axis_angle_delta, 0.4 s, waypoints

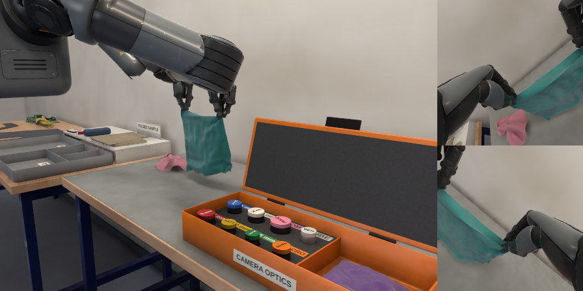R 610 -79 264, 12 1 -99, 99 8 12, 0, tips 16 39 124, 24 50 125, 6 46 124, -14 42 56. L 615 119 268, 12 -2 -99, -99 11 -12, 0, tips 16 -40 124, 24 -48 124, 6 -52 126, -14 -43 56. Camera -159 -885 397, 67 71 -21, 73 -68 0

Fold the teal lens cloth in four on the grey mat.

right position: 0.0 0.0 0.0; thumb: 0.2 1.9 -0.8; index: -0.1 -1.0 -0.4; middle: 0.0 -0.6 -0.4; ring: 0.0 0.0 0.0
left position: 0.0 0.0 0.0; rotation: 0.47 0.62 0.63 0.2; thumb: 0.3 -2.1 -0.8; index: -0.1 0.7 -0.3; middle: 0.0 1.3 -0.7; ring: 0.0 0.1 0.0
